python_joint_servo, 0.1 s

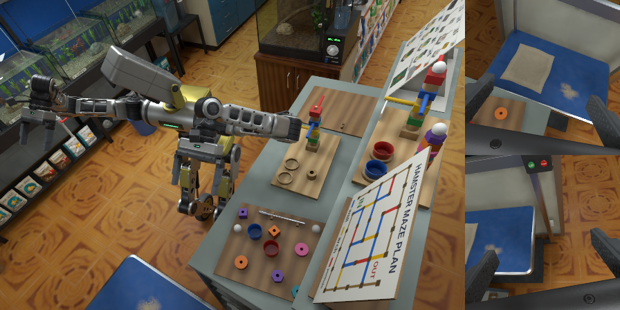R joints 115 65 -58 108 -97 102 40, 435 -320 408, 77 0 -64, 0 -100 0, 110. L joints 143 68 -91 109 -89 91 41, 434 319 407, 77 0 -64, 0 -100 0, 110. Torso joints 365. Base. Camera 757 662 1010, -56 -35 -75, -37 92 -16
right.servo_j([2.016, 1.136, -1.010, 1.893, -1.686, 1.782, 0.690])
right.gripper.move(0.110)
left.servo_j([2.493, 1.192, -1.595, 1.899, -1.547, 1.581, 0.708])
left.gripper.move(0.110)
torso.move(0.365)
base.move(0.000, 0.000, 0.000)

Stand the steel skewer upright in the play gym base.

right.servo_j([2.014, 1.135, -1.011, 1.893, -1.688, 1.781, 0.691])
left.servo_j([2.493, 1.192, -1.596, 1.900, -1.551, 1.585, 0.715])
base.move(0.000, 0.000, 0.082)
